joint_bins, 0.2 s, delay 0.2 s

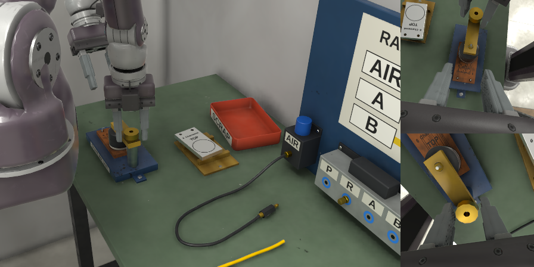R joints -53 47 21 96 0 15 159, 293 117 877, 0 0 -100, 96 -28 0, 40. L joints 45 42 22 117 51 38 -1, 284 262 929, 6 -61 -79, -100 -8 -1, 45. Torso joints 796. Base. Camera 44 -676 1424, 38 74 -55, 90 -44 3

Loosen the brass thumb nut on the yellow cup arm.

128 128 128 128 128 128 129 1 128 128 128 128 128 128 128 123 128 128 128 128
